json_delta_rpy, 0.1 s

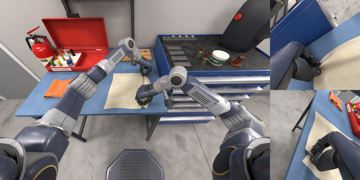R 386 -46 864, 0 2 -100, 15 99 2, 0, tips 16 42 122, 22 56 125, 6 56 124, -11 43 56, -22 42 51. L 611 -72 865, 0 0 -100, -11 99 0, 0, tips 15 -35 125, 23 -47 125, 5 -50 124, -10 -43 56, -22 -42 51. Base. Head 0 52. Camera 107 0 1340, 62 0 -79, 0 -100 0

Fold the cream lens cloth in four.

{"right": {"position": {"x": 0.2, "y": -0.1, "z": 2.9}}, "left": {"position": {"x": 0.3, "y": -0.1, "z": 2.8}, "grip": 0.01, "thumb": {"thumb_x": 1.0, "thumb_y": -8.0, "thumb_z": -5.0}, "index": {"index_x": -2.0, "index_y": 4.0, "index_z": -3.0}, "middle": {"middle_x": 0.0, "middle_y": 4.0, "middle_z": -3.0}, "ring": {"ring_x": 0.1, "ring_y": 0.3, "ring_z": 1.2}}}
